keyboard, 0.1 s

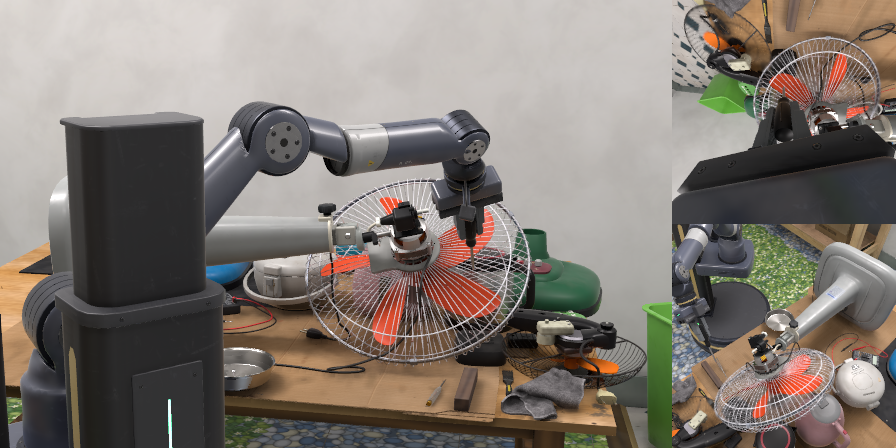R 238 377 1635, 17 80 58, -96 28 -11, 21. Camera 683, 0 22 98, 100 -1 0

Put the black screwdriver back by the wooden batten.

> d7 f8 s6 i2 e8 j6 x20
